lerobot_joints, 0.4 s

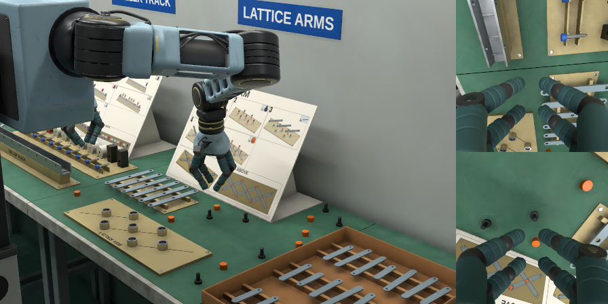R joints 84 25 -113 95 78 -62 -44, 457 -62 92, 8 5 -100, -47 88 0, 14, tips 19 -15 131, 19 15 131, -19 15 131, -19 -15 131. L joints 78 89 -104 124 -99 65 29, 338 332 128, -1 -12 -99, 99 -11 1, 14, tips 19 15 131, 19 -15 131, -19 -15 131, -19 15 131. Torso joints 789. Base. Camera -491 -1167 662, 63 70 -32, 74 -67 1
{"right_j1.pos": 84.4, "right_j2.pos": 24.9, "right_j3.pos": -112.6, "right_j4.pos": 94.7, "right_j5.pos": 78.1, "right_j6.pos": -61.6, "right_j7.pos": -43.7, "right_grip.pos": 12, "right_thumb_x.pos": 18.6, "right_thumb_y.pos": -15.0, "right_thumb_z.pos": 130.8, "right_index_x.pos": 18.6, "right_index_y.pos": 14.9, "right_index_z.pos": 131.1, "right_middle_x.pos": -18.6, "right_middle_y.pos": 14.9, "right_middle_z.pos": 131.1, "right_ring_x.pos": -18.6, "right_ring_y.pos": -14.9, "right_ring_z.pos": 131.0, "left_j1.pos": 78.3, "left_j2.pos": 89.3, "left_j3.pos": -104.3, "left_j4.pos": 124.4, "left_j5.pos": -99.3, "left_j6.pos": 64.8, "left_j7.pos": 29.4, "left_grip.pos": 13, "left_thumb_x.pos": 18.6, "left_thumb_y.pos": 15.1, "left_thumb_z.pos": 131.1, "left_index_x.pos": 18.6, "left_index_y.pos": -15.4, "left_index_z.pos": 130.9, "left_middle_x.pos": -18.6, "left_middle_y.pos": -15.4, "left_middle_z.pos": 130.9, "left_ring_x.pos": -18.6, "left_ring_y.pos": 15.0, "left_ring_z.pos": 130.9, "t1.pos": 789.2, "forward.pos": 0.0, "left.pos": 0.0, "turn_left.pos": 0.0}

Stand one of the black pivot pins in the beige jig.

{"right_j1.pos": 79.2, "right_j2.pos": 20.7, "right_j3.pos": -114.9, "right_j4.pos": 87.6, "right_j5.pos": 75.2, "right_j6.pos": -56.5, "right_j7.pos": -45.0, "right_grip.pos": 12, "right_thumb_x.pos": 18.6, "right_thumb_y.pos": -15.3, "right_thumb_z.pos": 130.9, "right_index_x.pos": 18.6, "right_index_y.pos": 15.3, "right_index_z.pos": 131.2, "right_middle_x.pos": -18.6, "right_middle_y.pos": 15.3, "right_middle_z.pos": 131.2, "right_ring_x.pos": -18.6, "right_ring_y.pos": -15.3, "right_ring_z.pos": 131.2, "left_j1.pos": 77.2, "left_j2.pos": 92.6, "left_j3.pos": -104.3, "left_j4.pos": 126.3, "left_j5.pos": -99.9, "left_j6.pos": 63.1, "left_j7.pos": 38.4, "left_grip.pos": 13, "left_thumb_x.pos": 18.6, "left_thumb_y.pos": 15.5, "left_thumb_z.pos": 130.7, "left_index_x.pos": 18.6, "left_index_y.pos": -15.8, "left_index_z.pos": 131.0, "left_middle_x.pos": -18.6, "left_middle_y.pos": -15.8, "left_middle_z.pos": 131.0, "left_ring_x.pos": -18.6, "left_ring_y.pos": 15.9, "left_ring_z.pos": 130.9, "t1.pos": 792.6, "forward.pos": -0.1, "left.pos": 0.0, "turn_left.pos": 0.0}
